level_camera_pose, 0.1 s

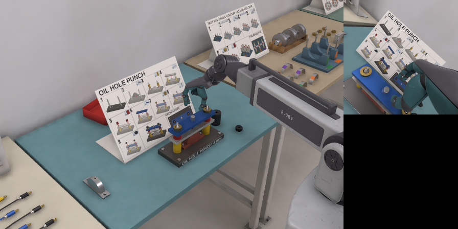R 88 850 1304, -4 100 -4, -80 -1 60, 47, tips 14 17 122, 24 78 123, 6 78 123, -8 31 78, -18 32 70. Base. Camera 1858, 0 57 82, 100 0 0
R522713576496600496420499560047t500500500i500500500m500500500r500500500l500500500 B500500500

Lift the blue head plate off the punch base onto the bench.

R520713571496600495419499558046r500500498l500500501
